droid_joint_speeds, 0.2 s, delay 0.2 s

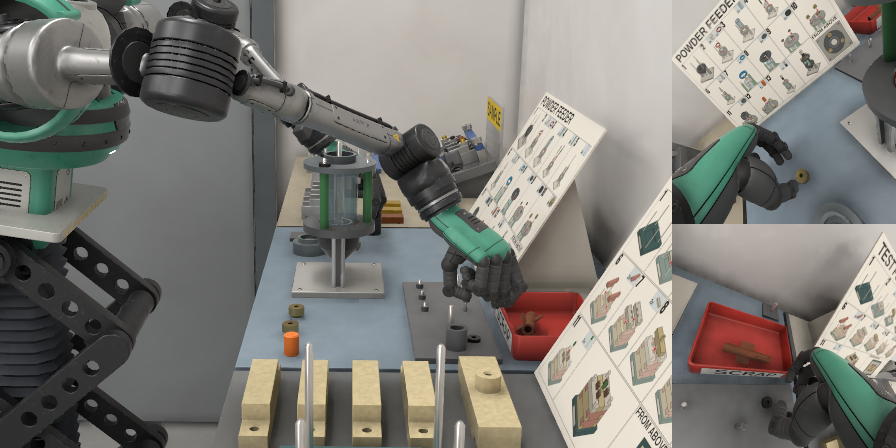R joints 104 38 -117 82 59 -62 89, 641 -241 55, -2 1 -100, 86 -51 -2, 15, tips 17 26 107, 17 68 108, 6 44 74, -10 40 66, -21 39 60. L joints 110 63 -122 124 42 -56 79, 487 204 59, 1 1 -100, -100 1 -1, 28, tips 15 -25 125, 24 -68 125, 6 -68 125, -10 -40 66, -21 -39 60. Torso joints 225. Base. Camera 455 -1383 475, 0 97 -26, 100 0 1

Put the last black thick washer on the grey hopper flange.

[-0.04, 0.00, -0.01, 0.00, -0.04, 0.03, 0.04, 0.84, 0.000, 0.000, 0.000, 0.000, 0.000, 0.000, 0.000, 0.000, 0.000, 0.000, 0.000, 0.000, 0.000, 0.000, 0.000, 0.00, 0.00, 0.00, 0.00, 0.00, 0.00, 0.00, 0.71, 0.000, 0.000, 0.000, 0.000, 0.000, 0.000, 0.000, 0.000, 0.000, 0.000, 0.000, 0.000, 0.000, 0.000, 0.000, 0.000, 0.000, 0.000, 0.00]
